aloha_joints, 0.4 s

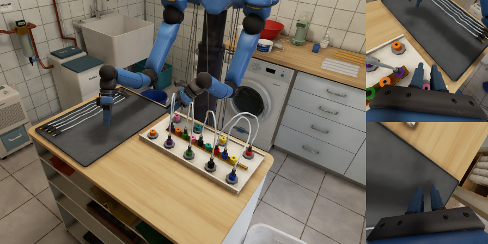R joints 21 33 90 13 -99 57, 660 -389 79, 44 6 -90, 86 26 44, 21. L joints -28 18 109 30 -92 145, 497 -136 90, 19 -67 -71, -96 -27 0, 21. Torso joints 626. Base. Camera 1554 90 820, -79 -12 -60, -18 98 5
[-0.493, 0.319, 1.898, 0.528, -1.611, 2.529, 0.22, 0.369, 0.580, 1.566, 0.219, -1.731, 1.002, 0.22, 0.626, 0.000, 0.000, 0.000]

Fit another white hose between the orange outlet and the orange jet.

[-0.536, 0.383, 1.817, 0.562, -1.624, 2.475, 0.46, 0.491, 0.625, 1.470, 0.139, -1.506, 0.394, 0.22, 0.626, 0.000, 0.000, 0.000]
